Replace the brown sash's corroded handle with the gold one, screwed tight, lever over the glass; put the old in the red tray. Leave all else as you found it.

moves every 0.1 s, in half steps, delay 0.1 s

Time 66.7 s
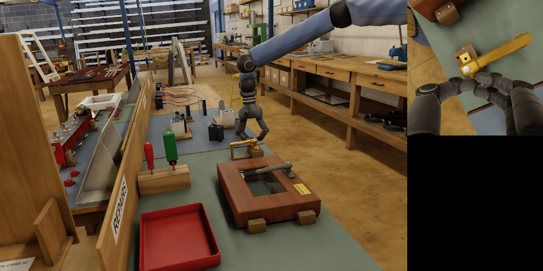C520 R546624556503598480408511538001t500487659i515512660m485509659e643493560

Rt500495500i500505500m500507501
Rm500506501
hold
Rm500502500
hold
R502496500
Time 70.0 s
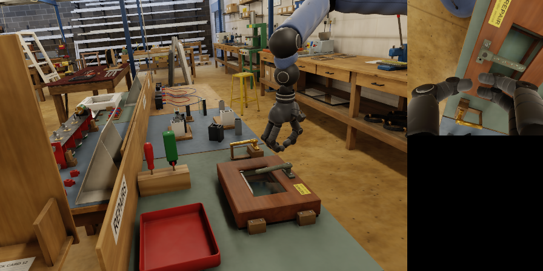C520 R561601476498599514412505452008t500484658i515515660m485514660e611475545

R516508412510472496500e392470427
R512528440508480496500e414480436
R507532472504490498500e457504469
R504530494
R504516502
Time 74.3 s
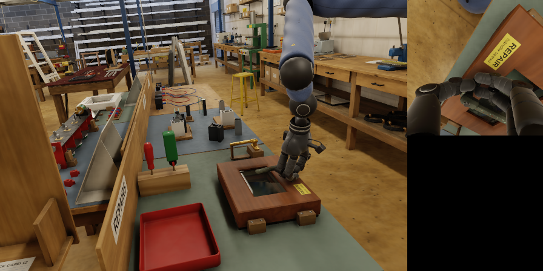C520 R564618462497598521423511437000t500489658i515508659m485509660e591480533

hold
R500498496t500502499m500498499
Rt500501500m500499500
R500498496t500499500i500501500m500501500
Rt500498500i500503500m500503500
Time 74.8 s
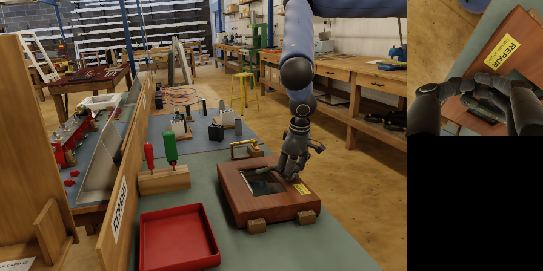C520 R563618461497598521423511437000t500488659i515508659m485509660e591480532

Rt500496500i500504500m500504500
Rt500496500i500505500m500504500
Ri500503500m500503500
Rt500499500i500503501m500502500
hold
Ri500502501
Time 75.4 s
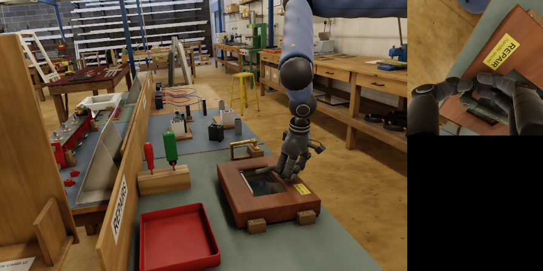C520 R563619461497598521423511437008t500483659i515514660m485515660e590480532

R502498498500502500500
R500498498500512500500
R500496496500522500500
R500496496500526500500
R498498498500528500500
R500498498502528500500
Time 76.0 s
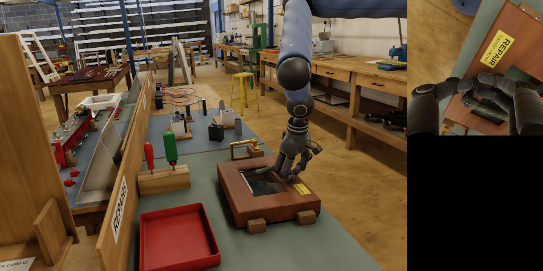C520 R563619461500598520414511451009t500483659i515515660m485515660e590481532

R500496498502526500500
R500496496500516500500
hold
hold
Rt500505500i500496500m500496500
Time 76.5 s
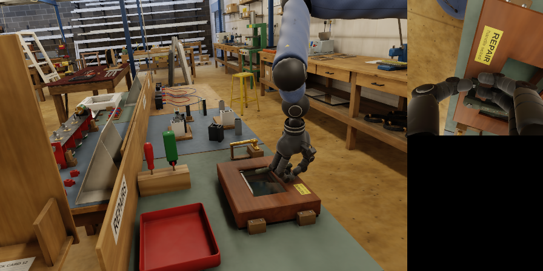C520 R563619461504598520407511465009t500483659i515515660m485515660e589482531

R500498498i500495500m500495500
Rt500505500i500495500m500495500
Rt500499500i500495500m500494500
Rt500501499i500500499m500499499
Rt500502498i500500499m500499498
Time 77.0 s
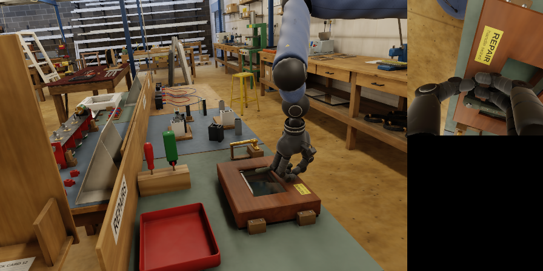C520 R563619461504598520407511464000t500487659i515509660m485509661e589482531

hold
Rt500504499i500499500m500498499
hold
Rt500503499
hold
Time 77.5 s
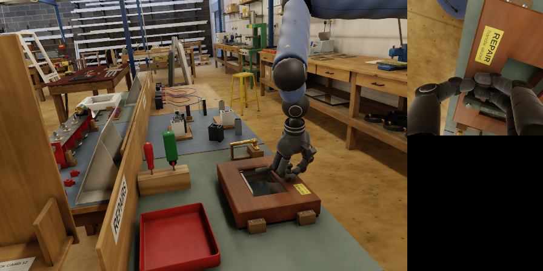C520 R563619461504598520407511464000t500488659i515508659m485509660e589482531

hold
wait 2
R502496498500486500500e504494502
R502496498500472500500
R502496498500468500500
R504498498500468500500
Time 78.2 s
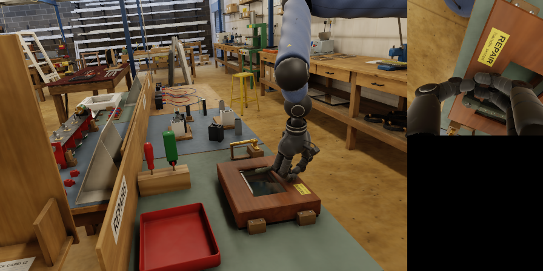C520 R563619461501598521414511450000t500488659i515508659m485509660e590481532

R504498498500468500500
R502498498500470500500
R502498498500482502500i500499500m500498499
hold
R500496498500498500500
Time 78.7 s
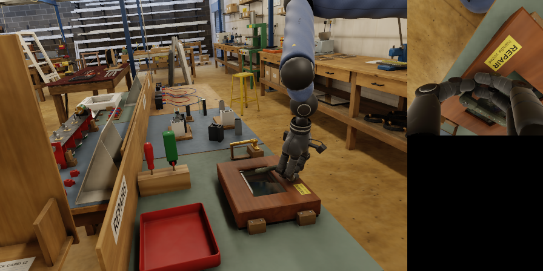C520 R564619461495598520426510434000t500488659i515508659m485509660e591481533

hold
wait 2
R500496498
R500494498
R500492498
R500490498e502492498
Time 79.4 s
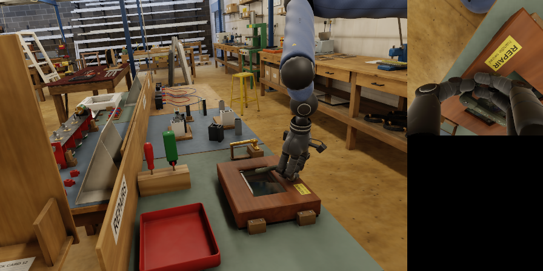C520 R564618461496598520426511433000t500488659i515507659m485509660e592481533

R502492498500502500500t500503499m500497499
R502492496500504500500
R502492498500506500500t500502499
R500492498
R500494498502504500500
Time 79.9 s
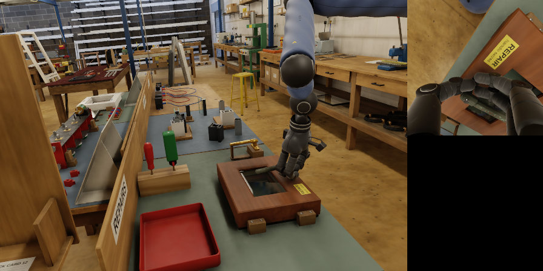C520 R563617461496598520424510435000t500489659i515507659m485510661e592479533

R502494496502506500500m500497498
hold
hold
hold
hold
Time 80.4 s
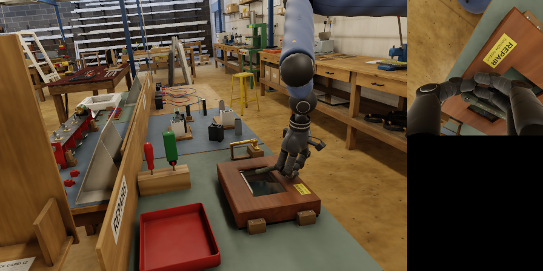C520 R563616461497598521423511438000t500489659i515507659m485510660e591479532

hold
R502482496
R502466494
R502446490
R502432492
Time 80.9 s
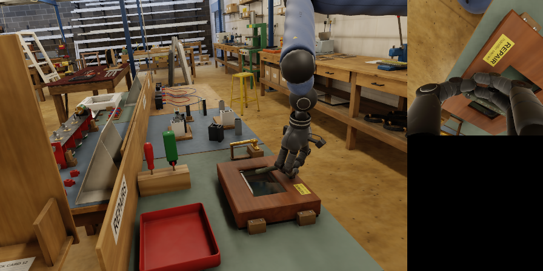C520 R564611461497598521423511438000t500489659i515507659m485510660e592475533

R494438518e543460525
R489456554e567472542
R484480586500500498500e585496556
R481502607e594516562
R479510613500498500500e593522558
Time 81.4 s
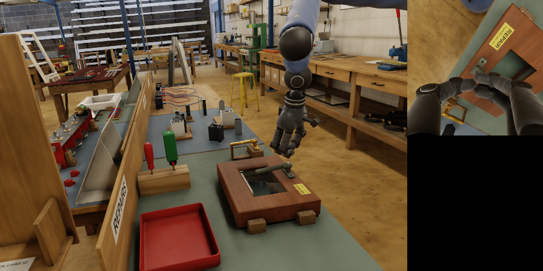C520 R560600475497598520423511437000t500489659i515507659m485510660e610470544

R479510611e585524548
R479510609t500502499m500496498e581522542
R479508609i500499500e571520532
R477508611e565520528
R477508611e559518525
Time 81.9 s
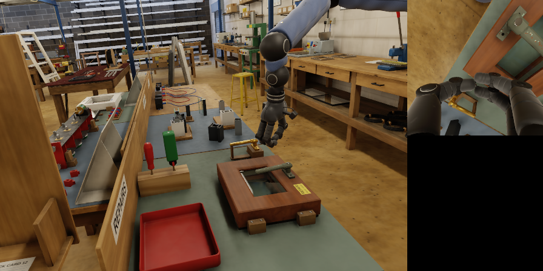C520 R554604506497598520424511436000t500489659i515507659m485509660e631475554

R479510613e548518519
R479510609502498502500e540518515
R484520590e524520509
R490530566e516522508
R495532536e506536506
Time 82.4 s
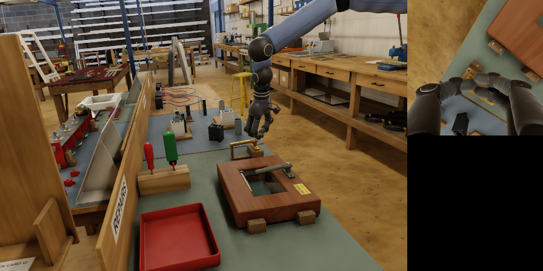C520 R548610537497598520424511436000t500489659i515507659m485509660e640479558

R500530512e504542506
R504518500e504528504
hold
Ri500501500m500497498
hold
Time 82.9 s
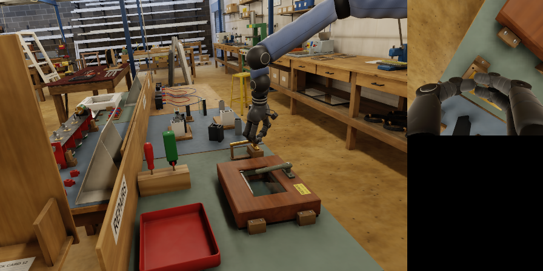C520 R548615539497598520424511436000t500489659i515507659m485509660e641484559

Ri500497500
Ri500505503
R500496498
Ri500505503
Ri500505503
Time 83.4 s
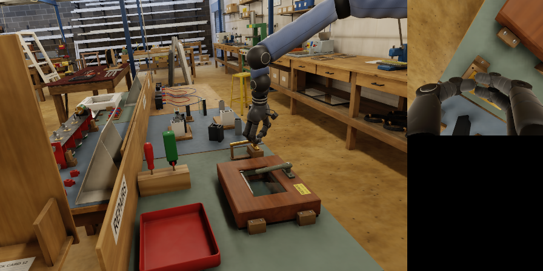C520 R548615539497598521424511436000t500489659i515511662m485509660e641484559

Ri500505502
Ri500505502
Ri500506502
hold
hold
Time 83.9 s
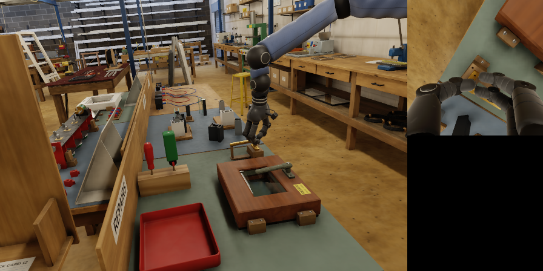C520 R548614539497598521424511436002t500489659i515518665m485509660e641484559

R504512498498500498500
R506524500494502498500
R504526502
R504518502498500500500
R502508500
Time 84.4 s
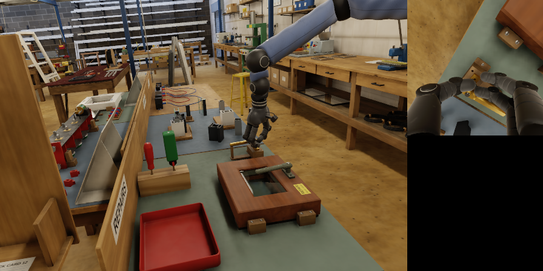C520 R548620539498598518424510436003t500489659i515520666m485509660e640486559

hold
R502496496
hold
hold
hold
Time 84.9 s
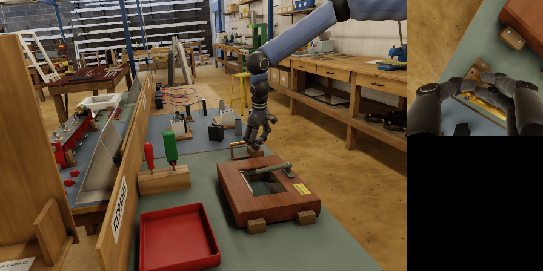C520 R549621539498598517424510436003t500489659i515520666m485509660e641487559

hold
R502498498
R502500498
R502500498
R500502498
R500504500
R502504500
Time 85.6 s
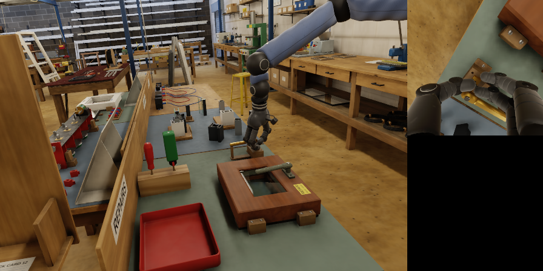C520 R548622540498598518424510436003t500489659i515520666m485509660e640487559

R502504498e502520502
R502504498e508524504
R502502500e504518502
hold
hold
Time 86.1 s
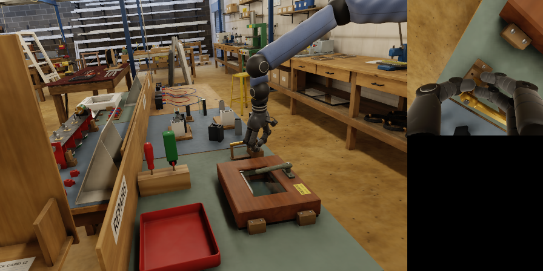C520 R548624540498598517424510436003t500489659i515520666m485509660e641491559

hold
hold
hold
hold
hold
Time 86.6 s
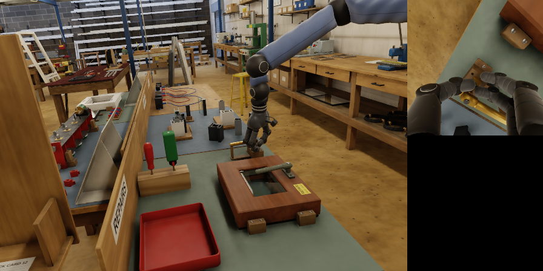C520 R549623540498598517424510436003t500489659i515520666m485509660e641491559

Rt500501499i500503501m500498499
Rt500499500i500501500m500499500
Rt500498500i500501500m500502500
Rt500497500i500502499m500503500
Rt500496500i500504499m500505500
